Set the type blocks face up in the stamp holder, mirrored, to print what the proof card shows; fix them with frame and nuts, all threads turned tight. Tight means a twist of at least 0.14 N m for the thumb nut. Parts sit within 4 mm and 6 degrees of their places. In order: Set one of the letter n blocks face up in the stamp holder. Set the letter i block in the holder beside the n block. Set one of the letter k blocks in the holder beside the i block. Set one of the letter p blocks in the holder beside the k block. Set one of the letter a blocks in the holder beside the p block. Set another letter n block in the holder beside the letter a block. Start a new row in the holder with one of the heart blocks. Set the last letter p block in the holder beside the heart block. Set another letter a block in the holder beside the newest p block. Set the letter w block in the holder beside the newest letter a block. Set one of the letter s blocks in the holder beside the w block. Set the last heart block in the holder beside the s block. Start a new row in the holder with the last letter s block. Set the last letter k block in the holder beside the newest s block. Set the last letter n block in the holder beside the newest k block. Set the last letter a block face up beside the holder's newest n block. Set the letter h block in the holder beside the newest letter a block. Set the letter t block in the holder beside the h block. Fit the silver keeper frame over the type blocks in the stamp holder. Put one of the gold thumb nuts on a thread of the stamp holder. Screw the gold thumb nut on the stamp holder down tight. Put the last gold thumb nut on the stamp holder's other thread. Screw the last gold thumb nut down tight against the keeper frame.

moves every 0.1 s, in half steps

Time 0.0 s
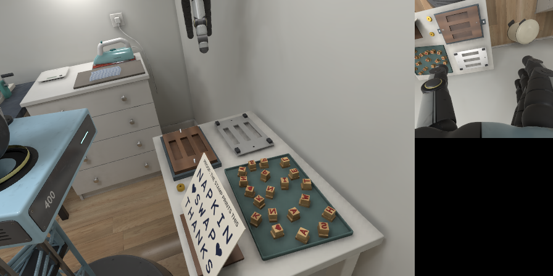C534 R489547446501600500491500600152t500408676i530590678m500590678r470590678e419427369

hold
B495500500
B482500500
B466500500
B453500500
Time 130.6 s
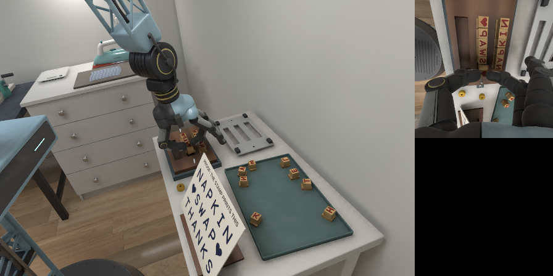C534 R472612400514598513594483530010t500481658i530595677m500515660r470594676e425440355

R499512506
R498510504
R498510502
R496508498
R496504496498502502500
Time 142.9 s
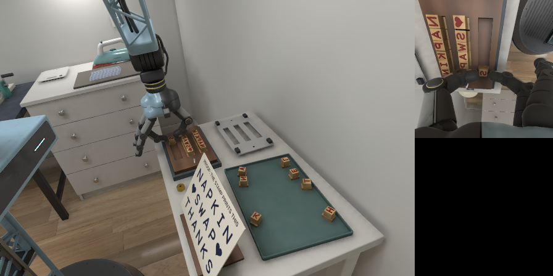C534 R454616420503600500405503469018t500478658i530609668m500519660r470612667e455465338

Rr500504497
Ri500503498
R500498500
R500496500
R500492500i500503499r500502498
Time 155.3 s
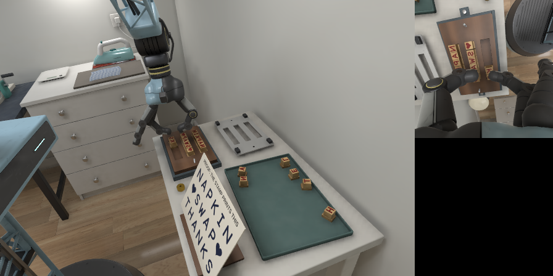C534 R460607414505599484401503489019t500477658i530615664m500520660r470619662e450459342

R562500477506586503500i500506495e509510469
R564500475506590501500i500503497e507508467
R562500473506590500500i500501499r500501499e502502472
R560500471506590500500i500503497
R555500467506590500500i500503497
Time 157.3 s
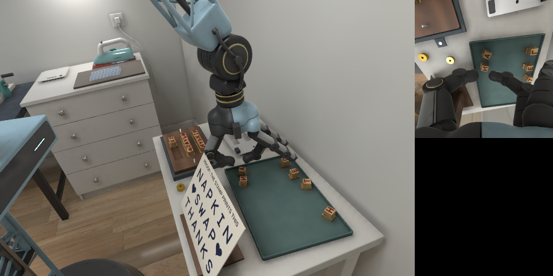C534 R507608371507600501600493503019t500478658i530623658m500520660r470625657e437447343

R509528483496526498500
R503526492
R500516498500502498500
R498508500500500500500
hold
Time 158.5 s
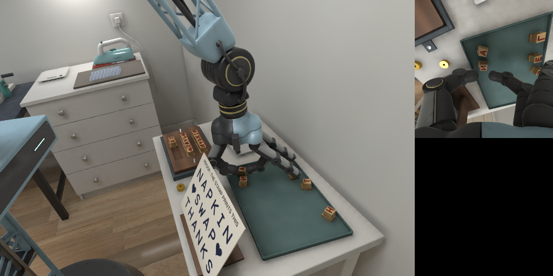C534 R508613369508600499599492491019t500478658i530623658m500520660r470625657e441450346

R502532502
R502520500
R500510498
Rt500502500i500501499m500498500
R500504500t500505500m500494500
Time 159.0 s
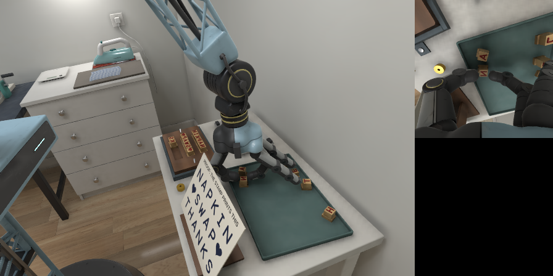C534 R508619369507600499599493491019t500478658i530623658m500519660r470625657e444453347

hold
Rt500505500m500495500
Rt500501500m500499500
Rt500501498i500501499m500495497r500498502
Rt500504496i500497502m500491494r500494505
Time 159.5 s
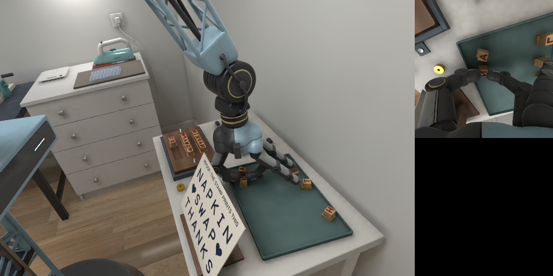C534 R508620369507600499599492491010t500481658i530622660m500515660r470624658e444453347

Rt500506496i500493506m500488493r500493506
R500496500i500492506r500492506
R500482500t500507496i500494505m500488494r500492506
R498462500i500495504r500492506
R496440500i500493504r500492505
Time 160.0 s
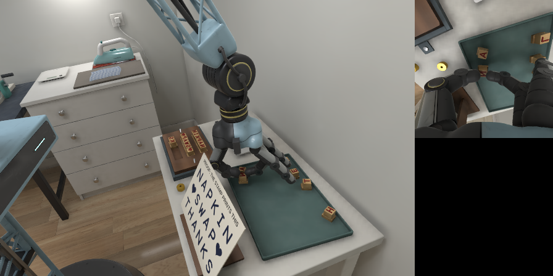C534 R508615369508600499599492491010t500481658i530611668m500514660r470612667e442451347

R491432507500498498500i500496502r500492505
R472448522500494498500r500492505
R449472542500488498500r500492505
R427492560500482496500m500489494r500493504
R410498576500478494500
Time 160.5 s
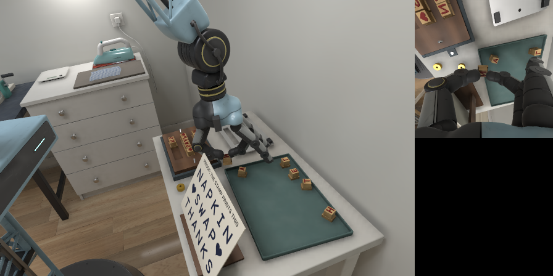C534 R496606378511599500599489501010t500481658i530602674m500514660r470600674e430442349

R398500583501476492500
R397500585502476494500r500498501e446474547
R398500583501476494500e448478546
R402500580502476494500e451482542
R406502576501478494500e457486536
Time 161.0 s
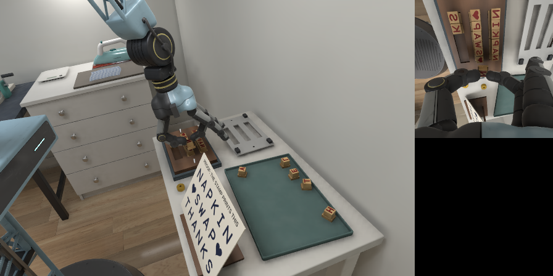C534 R473605398517599503597483519010t500481658i530602674m500514660r470598675e416436362

R413504569501480494500e464490531
R434510554502484496500e477496532
R457516536502490498500e487502533
R479518516
R492514503500498500500
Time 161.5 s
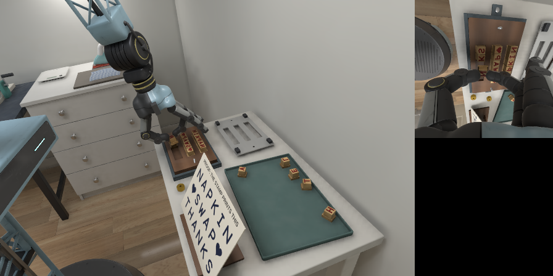C534 R458608410519598506593479531010t500481658i530602674m500514660r470598675e410435371

R500506500
R502502500
hold
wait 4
R498514502502498502500
R498528504504496504500
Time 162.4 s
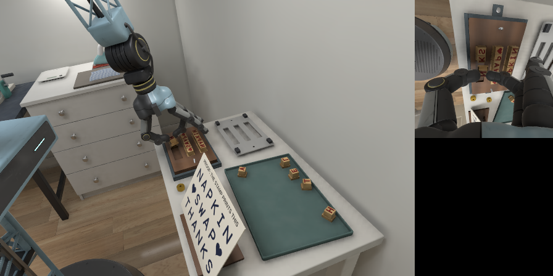C534 R458610410519598507593480531010t500481658i530602674m500514660r470598675e411436372

R498530502504498502500
R498518502
R494506500
R496502498
R498502498498500506500
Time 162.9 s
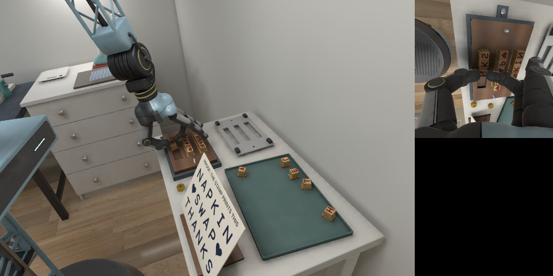C534 R457614410518598509593480532010t500481658i530602674m500514660r470598675e413439376

R500502500497500510500
R506504500495500514500e549512458
R504506504495500518500
R505504508496500518500
R504506504497500514500
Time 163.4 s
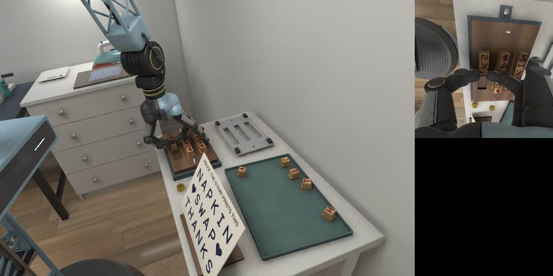C534 R458615411506600505594492532010t500481658i530602674m500514660r470598675e425442366

hold
R500504502
hold
hold
hold
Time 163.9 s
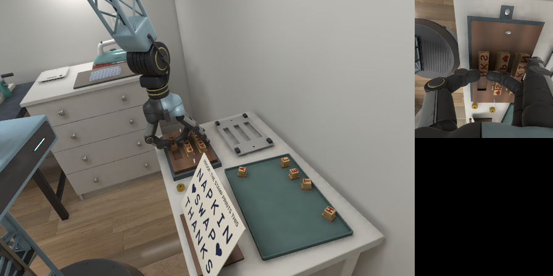C534 R458616411503600504594495532010t500481658i530602674m500514660r470598675e428443364

Rt500504498i500503498m500494498
Rt500501500i500501500m500499500r500499500
Rt500499500m500501500r500501500
Ri500501499r500501500
Rt500498500m500502500r500500501
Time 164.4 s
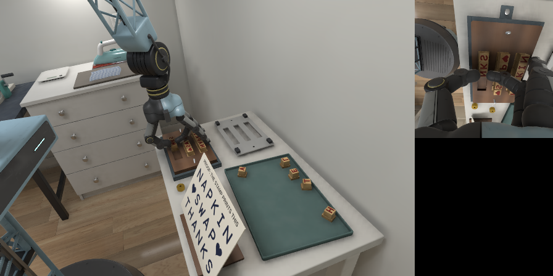C534 R458616411503600504594495532012t500480658i530601674m500515660r470600675e428443364

Rt500497500i500502499m500503500r500502499
Rt500497500i500507496m500504500r500506496
Rt500498500i500505497
Ri500504498
Rm500502500
hold
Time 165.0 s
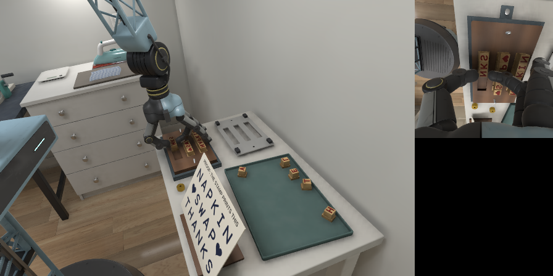C534 R458616411503600504594495532018t500477658i530608670m500519660r470606671e428443364

Rm500502500
R500498500
R500496500
R500490500i500503498r500503499
R500476500t500501500i500508494m500499500r500510493
R504464498i500511492r500512491
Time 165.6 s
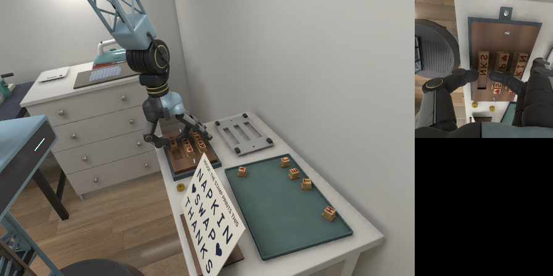C534 R458614412503600504594495532020t500477658i530610669m500520660r470611668e427442363

R509460493500502500500i500507494r500507495
R523468484498508500500i500505496r500507495
R546482468498516500500i500505496r500506495
R568494454498524500500i500507494r500505496
R588500443500530500500i500506495r500508493
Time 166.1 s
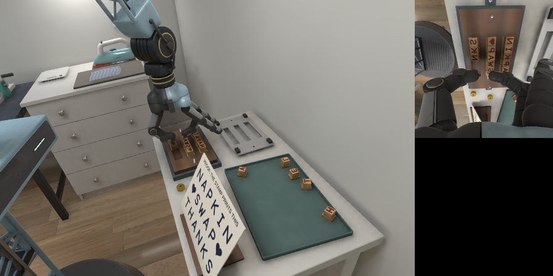C534 R464607407504600503597495525018t500478658i530616665m500520660r470617664e425440357

R595502436498534500500i500505496
R599500434498534500500r500505496
R599500434498534500500i500505496e535522467
R599500436498534498500i500505495
R595500436498534498500r500501499
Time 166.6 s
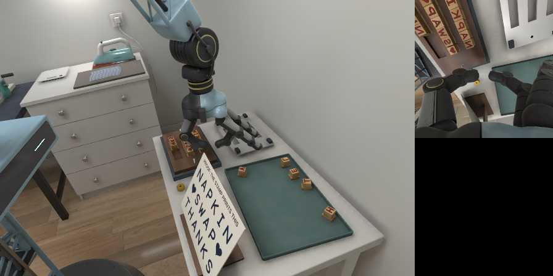C534 R489607391504600501600496496018t500478658i530621660m500519660r470624658e434445348

R590502442498532498500i500504496
R574510452498526500500i500503497
R553522466498518500500i500503497
R529528482500510498500
R511524491500504498500i500503497
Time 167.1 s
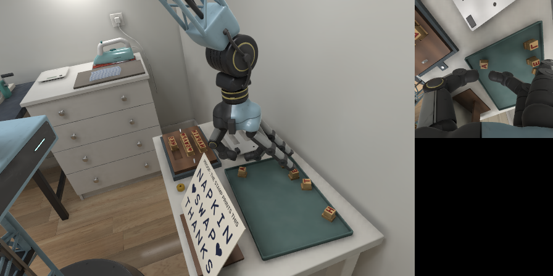C534 R508611378503600499596496472018t500478658i530619662m500520660r470625657e442451346

R502516498i500503497
Ri500506495
hold
Ri500508493
Ri500503497
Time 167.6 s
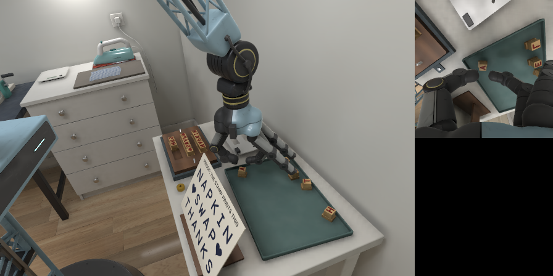C534 R508613378504600499596496472018t500478658i530623659m500520660r470625657e443452346

hold
hold
hold
R500518502
R500532502
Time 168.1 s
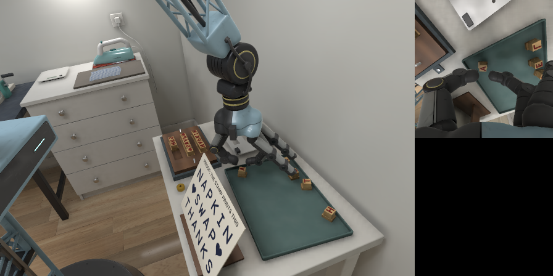C534 R508615378504600499596496472018t500478658i530625657m500519660r470625657e444453347

R500534502
R500520500
R500510500
R500506500t500502500m500498500
Rt500505500m500495500
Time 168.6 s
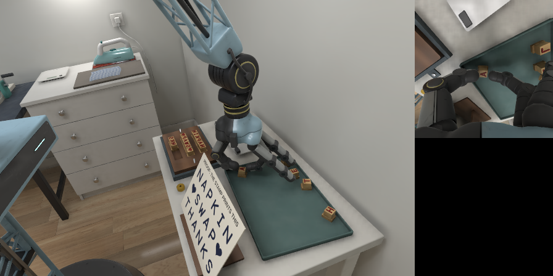C534 R509620378504600498596496472017t500479658i530624657m500519660r470625657e447456348

hold
Rt500504500m500495500
Rt500500499m500498499
Rt500502498i500496503m500494497r500496503
R500498500t500503497i500493506m500494496r500493506
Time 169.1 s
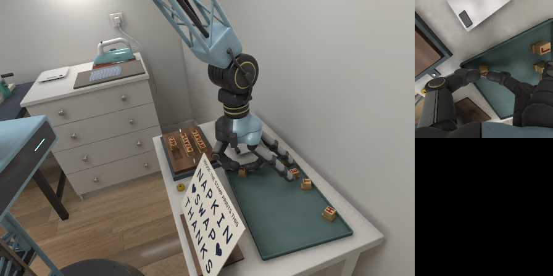C534 R508620378504600499596496472011t500481658i530623658m500515660r470624658e447456348

R500482500t500505497i500492506m500493496r500493506
R500462500i500492506m500492496r500492506
R500440500500498500500t500506497i500492506m500491496r500492506e470468478
R496430500500492500500i500492505r500492506
R490446505500476502500t500507497i500492505m500490495r500492505
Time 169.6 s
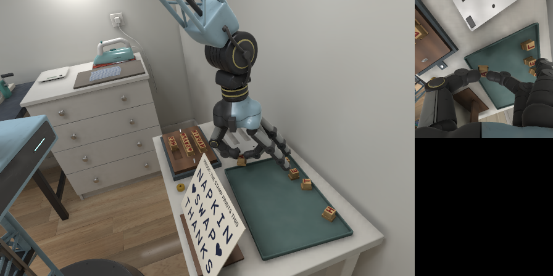C534 R508607379504600499597495476010t500481658i530610668m500515660r470611668e441450345

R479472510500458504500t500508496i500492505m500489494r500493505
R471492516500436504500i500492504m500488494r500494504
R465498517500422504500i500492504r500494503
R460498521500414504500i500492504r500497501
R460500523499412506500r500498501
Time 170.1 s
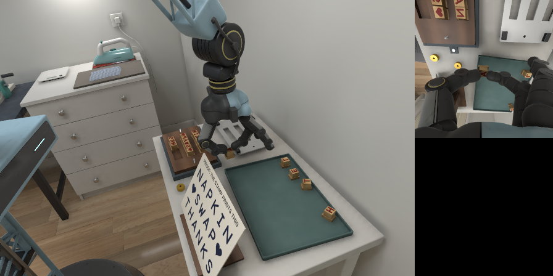C534 R500605383501600500592499538010t500482658i530598674m500515660r470602673e439448338

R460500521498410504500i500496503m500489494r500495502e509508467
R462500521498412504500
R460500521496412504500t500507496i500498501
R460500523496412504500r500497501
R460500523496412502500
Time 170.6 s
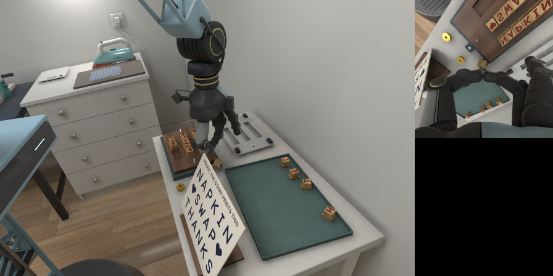C534 R489605389499600497537503593000t500486656i530594676m500507656r470596676e440449333

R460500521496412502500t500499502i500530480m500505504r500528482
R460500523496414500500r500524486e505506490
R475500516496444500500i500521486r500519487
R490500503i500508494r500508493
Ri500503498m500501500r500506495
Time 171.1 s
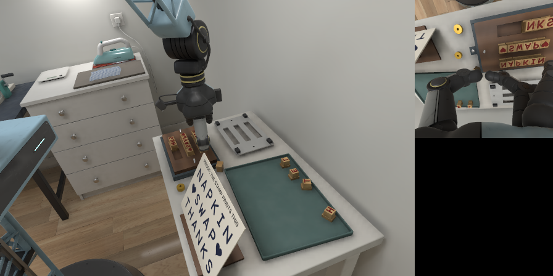C534 R483606393501600494489506599005t500485658i530624658m500513660r470622659e441450331

R500500500500500500500
Rt500496500m500504500
R500498500t500499500m500501500
R500492500t500497500m500503500
R500484500t500494500m500506500
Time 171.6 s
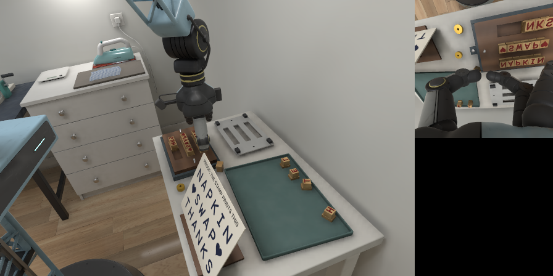C534 R483605393501600494488506599010t500482658i530625657m500515660r470625657e441450331

R500478500t500491500m500509500
R500478500502500500500t500491500m500509500
R500486498506498500500
R501496494510498501500
R501502494512498501500
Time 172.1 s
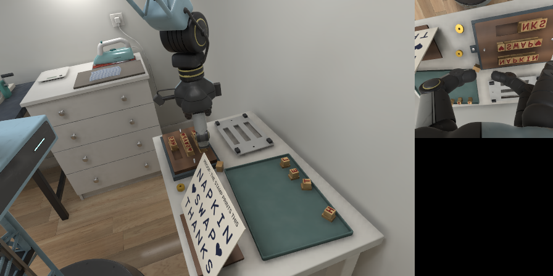C534 R483601392501600499487501599029t500473658i530625657m500525660r470625657e438448327

R502504496510498501500
R500502498
R500500498504500500500
R500500500502500500500
hold
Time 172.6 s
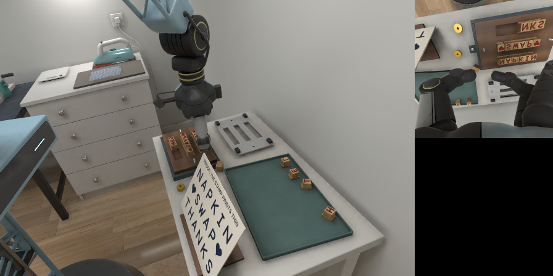C534 R483602392501600503487497599030t500472658i530625657m500525660r470625657e438448323

hold
hold
hold
R500508500t500502500
R500518500m500498500
R504524498500504500500
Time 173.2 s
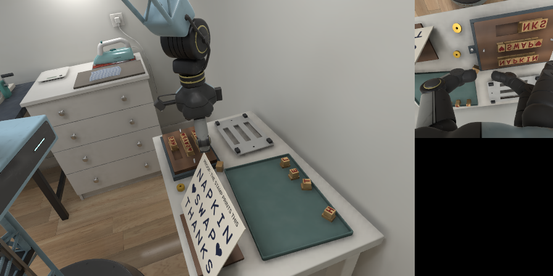C534 R483604392501600503487497599028t500474658i530625657m500525660r470625657e439449324

R513524493500510500500
R529514484500524500500
R544506476500536500500
R544502476500536500500
R537506481500530500500
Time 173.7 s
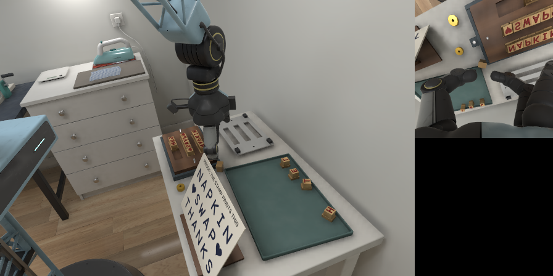C534 R492607387501600503511497599026t500474658i530625657m500523660r470625657e442451325

R521520488500518500500
R510532495
R502534500
R500526500
R498514500
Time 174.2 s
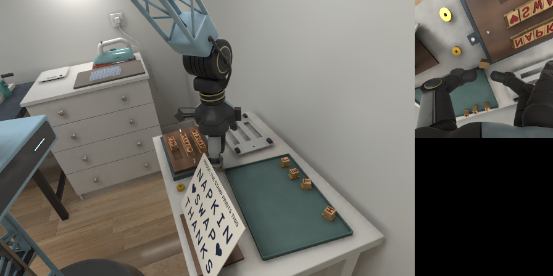C534 R494613386501600503516497599026t500474658i530625657m500523660r470625657e446455327

hold
hold
hold
hold
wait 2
R496512500510510497500
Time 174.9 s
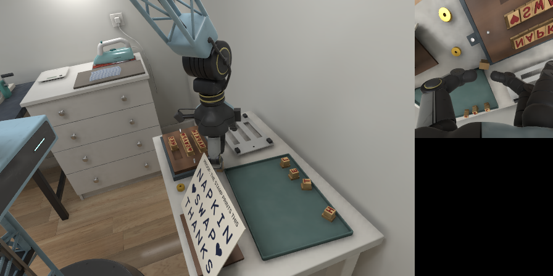C534 R494614387501600503517497599026t500474658i530625657m500523660r470625657e446455327

R494524500520518496500
R494528499516516499500e510514473
R498526500508506499500
R500520504
R500514502
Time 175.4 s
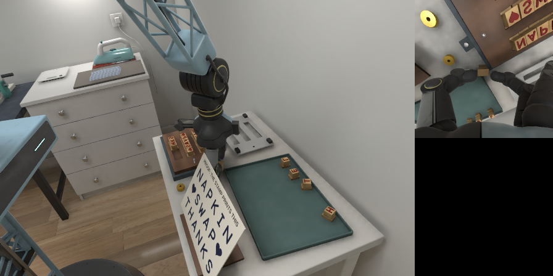C534 R493620387503599512525487596026t500474658i530625657m500523660r470625657e449458324

R500510500
R500508500t500501500m500498500
Rt500504500m500495500
Rm500495500
Rt500504500m500495500
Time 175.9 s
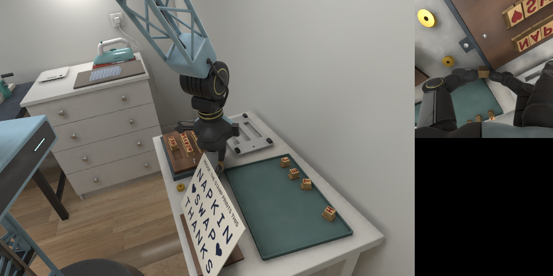C534 R493621387503599512525487596020t500477658i530625657m500520660r470625657e449459324

Rt500500499m500499500
Rt500501499i500499501m500496498r500499501
Ri500497503m500495497r500496503
R500498500t500503499i500495504m500495498r500495504
R500494500i500495504r500495504
R500488500t500504498i500496504m500495498r500492506
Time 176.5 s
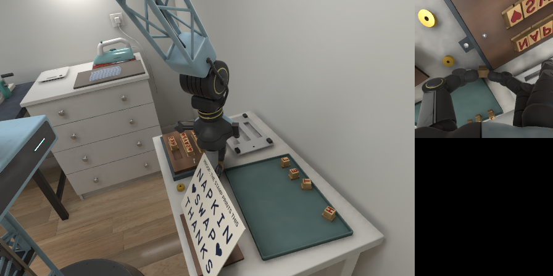C534 R493621387503599512525487596017t500478658i530620661m500517660r470620661e449458324

R500486500t500504498i500493505m500494498r500492506
R500490500t500505498m500493497r500492506
R500496500i500497503m500492497r500492505
Rt500506497i500502499m500491496r500493505
Rt500507497i500502498m500490495r500493504
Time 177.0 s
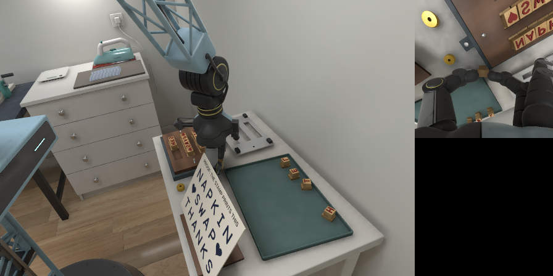C534 R493619387503599512525487596016t500478658i530612668m500517660r470608669e448457324

R500496500i500499501m500489495r500494504
R500480500t500508496i500496503m500488494r500495503
R498460500i500494504r500495503
R498434500i500497502m500489494
R498418502t500507497m500489495
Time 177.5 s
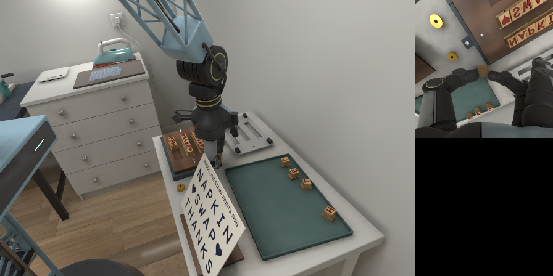C534 R492611387504599512525487596016t500478658i530607671m500517660r470600674e443453322

R501420510500492506500i500499501m500490495r500498501
R500436524501480514500
R502464548502462524500i500499501e539536483
R500488570503448532500t500506497i500501499r500498500e568558520
R495500585499438540500m500491495e590582547
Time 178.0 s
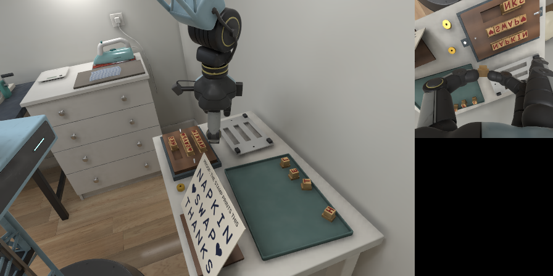C534 R492598396487599512503489599016t500478658i530606672m500517660r470598675e445455318

R493504589495432543500r500498501
R489504583489432541500r500498501
R480504580485432537500
R472504575481432536500
R465506567475432532500
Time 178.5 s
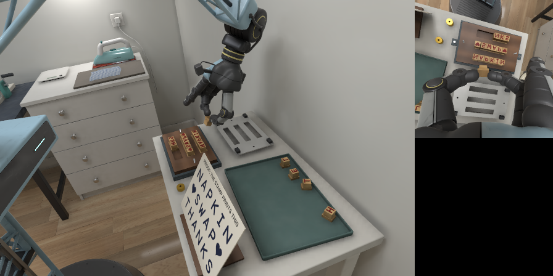C534 R488598416455588485450490586016t500478658i530603673m500517660r470595676e466480340

R459508560472434528500
R448506554468434525500
R440506547466432523500e496562645
R429506542461428519500e482554644
R419508535457426514500e468544643
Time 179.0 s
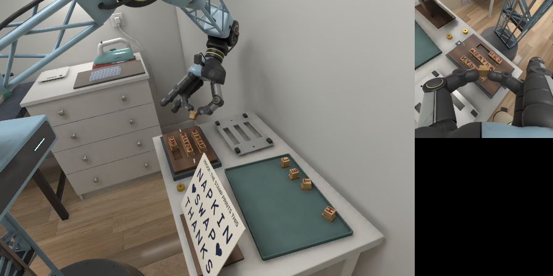C534 R477598427458570442415492552016t500478658i530603673m500517660r470595676e468496375

R410506528456426508500e455530634
R409506522458430503500e448522623
R415508515460436499500e441514613
R420518509465444495500e435508608
R430532508471452494500e432508600
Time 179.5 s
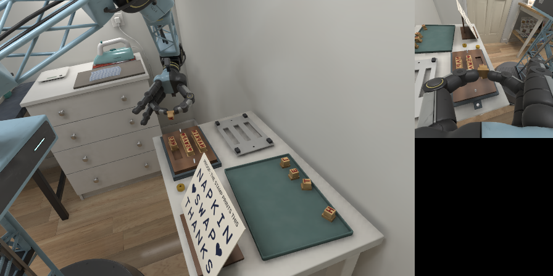C534 R455600431506539408400496492016t500478658i530603673m500517660r470595676e455500404

R454552504482468496500e437514587
R478568502490484499500e444516573
R492560499e454512556
R496540500500498500500e465506539
R500520500e479496518
